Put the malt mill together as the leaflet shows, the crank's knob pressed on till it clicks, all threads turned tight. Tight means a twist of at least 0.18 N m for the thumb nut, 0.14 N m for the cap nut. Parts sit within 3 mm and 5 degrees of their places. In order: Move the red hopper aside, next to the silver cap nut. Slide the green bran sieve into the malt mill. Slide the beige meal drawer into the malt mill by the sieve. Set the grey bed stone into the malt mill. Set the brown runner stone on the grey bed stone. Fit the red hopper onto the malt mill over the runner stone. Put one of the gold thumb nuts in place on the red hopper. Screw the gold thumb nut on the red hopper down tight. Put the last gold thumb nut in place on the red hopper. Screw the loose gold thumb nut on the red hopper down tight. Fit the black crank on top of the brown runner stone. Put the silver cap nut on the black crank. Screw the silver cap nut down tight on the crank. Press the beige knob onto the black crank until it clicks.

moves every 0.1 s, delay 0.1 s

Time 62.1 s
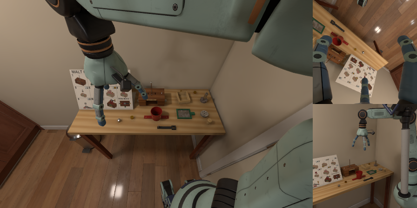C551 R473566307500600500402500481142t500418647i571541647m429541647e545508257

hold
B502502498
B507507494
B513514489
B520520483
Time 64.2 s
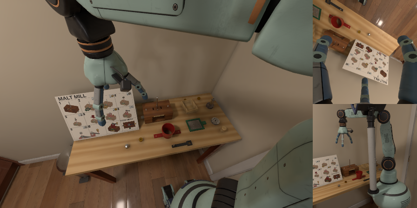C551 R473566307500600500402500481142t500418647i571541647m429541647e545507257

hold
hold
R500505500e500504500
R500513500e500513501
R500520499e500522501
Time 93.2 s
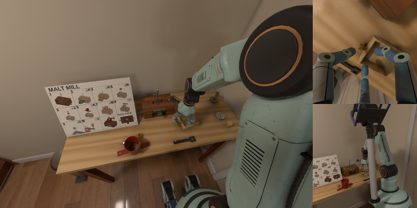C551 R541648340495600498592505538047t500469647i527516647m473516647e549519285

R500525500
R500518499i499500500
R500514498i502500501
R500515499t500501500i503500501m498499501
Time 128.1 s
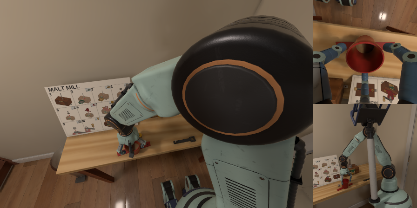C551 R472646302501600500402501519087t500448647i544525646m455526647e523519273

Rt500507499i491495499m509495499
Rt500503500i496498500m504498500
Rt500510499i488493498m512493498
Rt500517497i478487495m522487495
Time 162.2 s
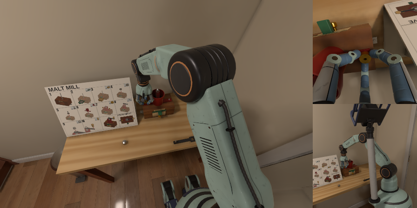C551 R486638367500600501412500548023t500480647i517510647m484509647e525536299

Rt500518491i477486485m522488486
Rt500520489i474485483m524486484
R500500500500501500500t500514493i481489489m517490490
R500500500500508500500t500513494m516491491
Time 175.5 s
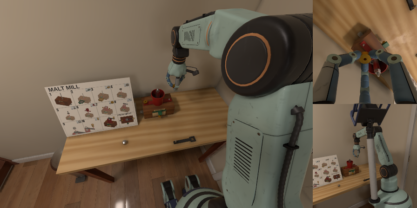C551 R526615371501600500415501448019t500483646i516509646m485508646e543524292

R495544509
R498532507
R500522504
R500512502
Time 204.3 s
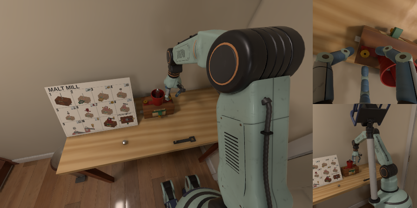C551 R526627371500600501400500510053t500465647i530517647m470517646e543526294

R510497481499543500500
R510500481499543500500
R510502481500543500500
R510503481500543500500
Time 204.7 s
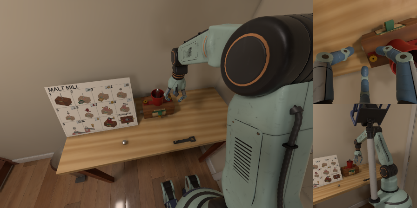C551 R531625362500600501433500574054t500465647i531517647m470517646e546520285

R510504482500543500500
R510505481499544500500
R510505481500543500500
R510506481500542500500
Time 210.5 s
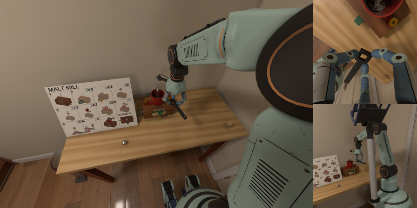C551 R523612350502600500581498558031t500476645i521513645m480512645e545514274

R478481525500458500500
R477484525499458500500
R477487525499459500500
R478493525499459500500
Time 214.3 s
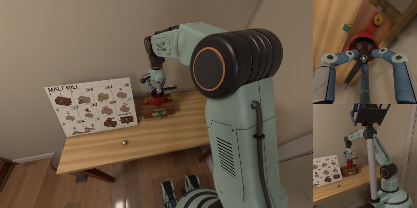C551 R505616371505600502481499598031t500477645i521513645m480512644e534528293

hold
R500501500t500507497i489495496m510495496
Rt500502499i496498499m504498499
Rt500499500i501500500m499500500
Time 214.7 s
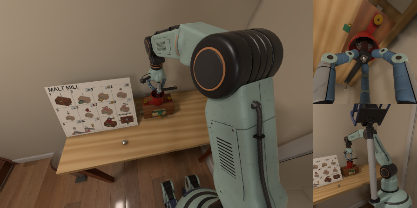C551 R505616371504600502481499598032t500476645i521513645m480512645e534528293

Rt500497500i503501500m498501500
Rt500495500i504502500m496502500
hold
Ri501501500
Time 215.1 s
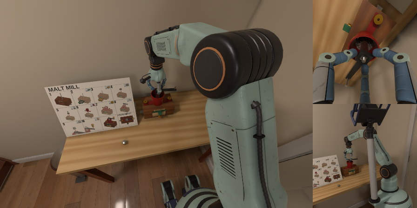C551 R505616371505600502481499598041t500471645i525515645m476514645e534528293

Rt500497501i502501501m498502501
Rt500497501i502501501m497502501
Rt500497501i503501501
Ri502501501m497501501
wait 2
R500490500t500504500i496498500m504497500
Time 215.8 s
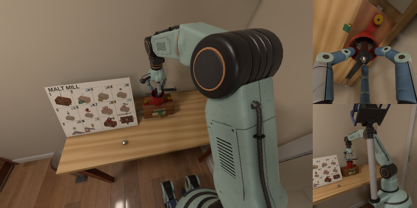C551 R505616371505600502481499598049t500468646i528516647m472516647e534528293

R498480497m505497500
R488477485t500504500i496497500m505497500
R478481471i498498499m503498499
R470495461499500501500t500506498i492495497m508495497
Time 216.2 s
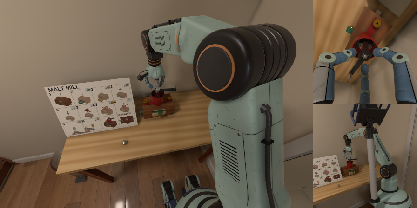C551 R500608365505600503481498598039t500472646i524513646m477513647e534523287

R467511457t500502500i497499500m503498499
R467521457499500501500t500505499i493497498m507496498
R467525457t500498502i503502502m496502502
R468528458499500501500t500498501
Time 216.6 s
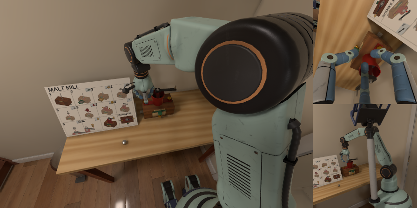C551 R485615346504600502481499598028t500476646i518511645m482510645e531520280

R468530459499500502500
R468532460
R469533461
R470534461499500501500
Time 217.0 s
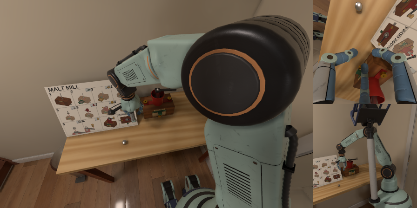C551 R471629328502600501481499598036t500474647i522513647m477513647e525521278

R471534462499500502500
R475532466
R479529473
R487524483499500501500
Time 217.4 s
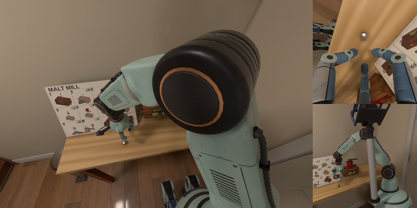C551 R460643313501600501481499598036t500474647i522513647m477513647e516525277

R494518491
R498510497
hold
hold
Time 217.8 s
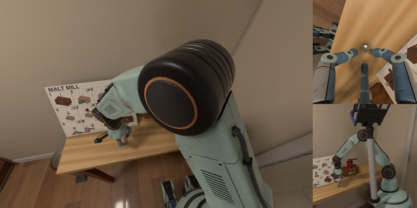C551 R458648310501600500481500598036t500474647i522513647m477513647e513527278

hold
R499513500
R499525500
R499526500
R500520500t500505500i496498500m504498500
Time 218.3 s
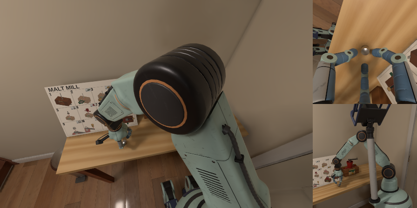C551 R458655310501600500481500598036t500474647i522513647m477513647e510530281

R500514500t500504499i495497498m506497498
R500509500t500504500i497498500m504498500
R500504501t500504499i495497498m506497498
Rt500499500i501500500m500501500
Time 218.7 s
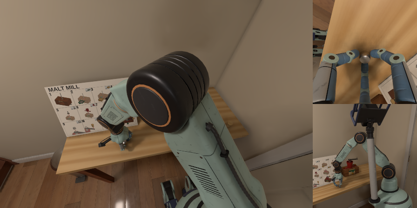C551 R458661310500600500481500598027t500478646i519511646m482510646e508533282

Rt500500501i501500500m499501500
Rt500505501i497498501
Rt500511500i491495501
Rt500504499i495497500
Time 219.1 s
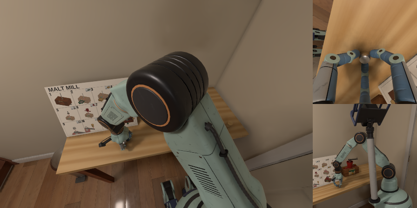C551 R458661311500600500481500598024t500481647i517510647m482511646e508533282

Rt500504497i495497496m507496497
Rt500508495i489493492m514492494
Ri491494494m512493495
Rm510495496
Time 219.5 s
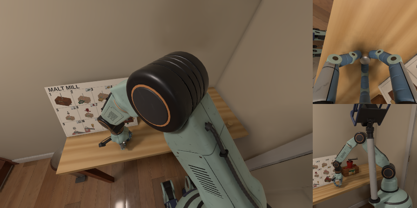C551 R458661311500600500481500598020t500483646i516509646m483510646e508533282

Rm509495496
Rt500507496
hold
hold
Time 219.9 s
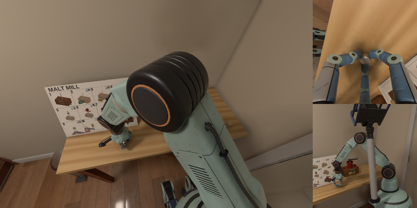C551 R458661311500600500481500598020t500483646i516509646m484510646e508533282

R501489501500499500500
R503477503500498500500
R510464512500494500500
R518456523500489500500
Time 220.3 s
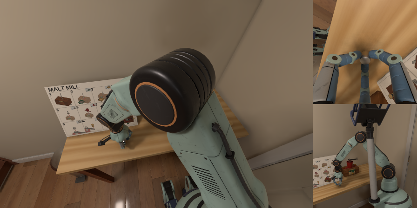C551 R459654312500600500478500598020t500483646i516509646m484510646e513528280

R524453530500485500500t500508497i490493494m510494495
R527454534500482500500t500509496i488492493m512493494
R528456536500481500500t500510495i487492492m513493493
R529458538500481499500t500511495i486492492m514492493
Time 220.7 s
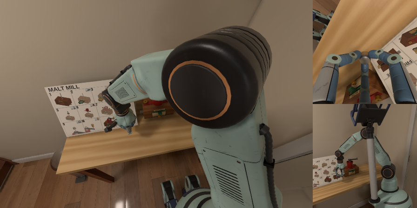C551 R469634325500600500455500590020t500483646i516508646m484509646e525521278

R531460539500481499500
R531461540500480499500
R532463541500479499500
R533465542500479500500
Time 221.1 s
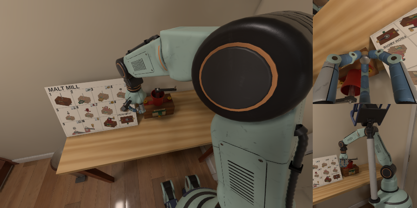C551 R483616343500600500431500572019t500483646i516508645m484509645e532519280

R534469543501478500500
R534474544501478499500
R532486542501479499500
R528499537500481499500
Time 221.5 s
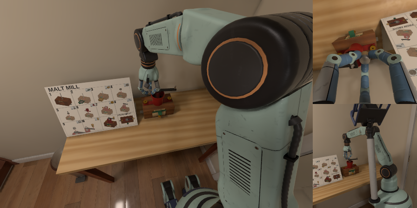C551 R498603362500600500411500546019t500483646i516508645m484509645e536522286

R518510523500488499500
R508516510501495500500
R502511502
hold
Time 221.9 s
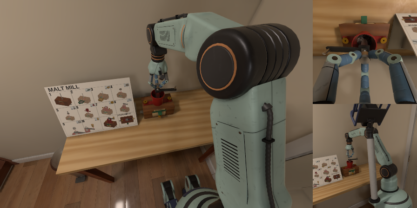C551 R505608370500600500405500532019t500483646i516508645m484509645e536525291

hold
Ri487491492
R500501500
R500504501501500499500
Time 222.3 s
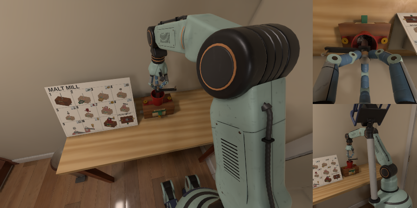C551 R505608370500600500405500532019t500483646i516508645m484509645e536525291

R500507501
R500507500
R500506500
R500505500t501507497i491494495m508495496
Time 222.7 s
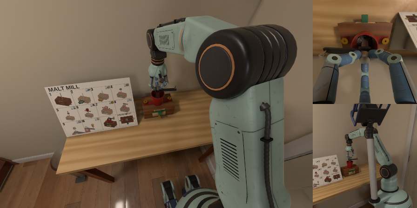C551 R505611370501600501405500532019t500483646i516507645m484509645e536526292

R500504500t501507497
R500503500t501507497
R500502500t501508497i489494495m509495496
Rt501508497
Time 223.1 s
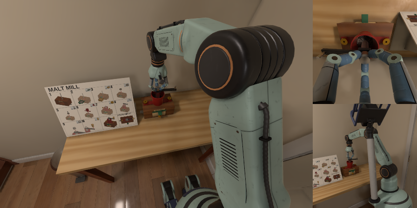C551 R505612371501600501405500532020t500482646i516507646m484509645e536526292

R500502500t501510496i488493494m510494495
Rt501511495i486492492m512492493
Rt501511495m513492493
R500502500500504500500t501513494i484491491m515491492
R500502500500523501500t501514493i483490490m516491491
R500502500499543501500t501514493i482490489m516490491
R499502500499553501500t501514493
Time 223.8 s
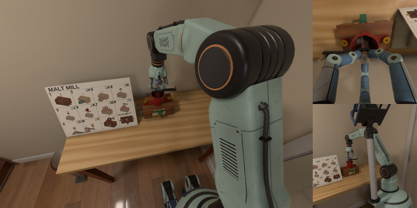C551 R505612371500600502411500546019t500483646i517507645m485509645e536526292

R499501500499555500500t501514493
R499501499500555500500t501514493
R499501500500555500500t501514493
R499501500500555501500t501514493
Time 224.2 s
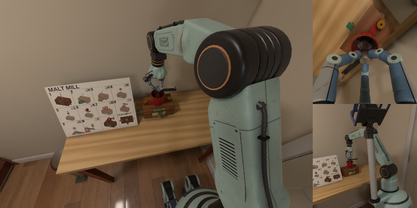C551 R505612370501600501482500598019t500483646i516507645m485509645e536526292

R499501500500556501500t501514493
R499501500500555500500t501514493
R499501500500555500500t501514493
R499500500501555500500t501514493i481491489
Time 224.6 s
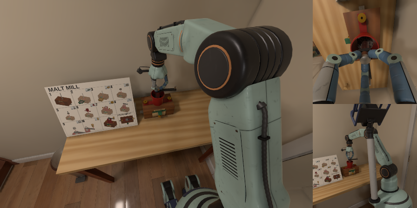C551 R505612370500600500562500579019t500483646i516507645m485509645e536527292

R500500500501554500500t502514493
R500500501500554500500t502514494m515489491
R500500501500555501500t502514494
R500500500500555500500t502514493m515490491
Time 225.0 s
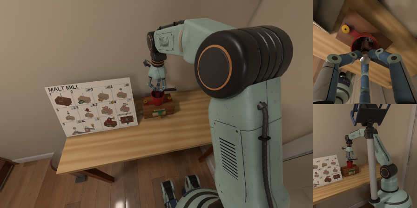C551 R505612370501600500598499518019t500483646i516507645m485509645e536526292

R500500500500556500500t502514493
R500501500500555500500t502514493i481490489
R500500500501551500500t502514493
R500500500500532500500t502514493
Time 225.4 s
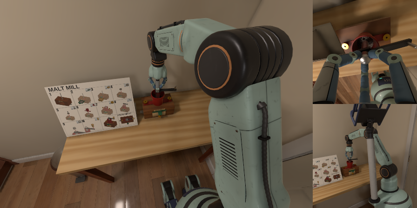C551 R505612370500600500573500432019t500483646i516507645m485508645e536526292

Rt502514493
Rt502512495i483492491m512492494
Rt501509496i486493493m509494496
Rt501507497i490495495m507495497
R500501500t500503499i496498499m503498499
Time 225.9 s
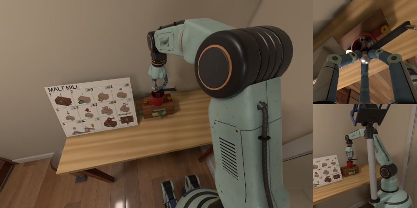C551 R505612370500600500560500420020t500482646i517508646m484509645e536526292

Rt500499500i501500500m499500500
Rt500497500i502501500m498502500
Rt500495500i504502500m496503500
R500501500500501500500t500491500i507505500m492505500
R500500500m491506501
Rm494504501
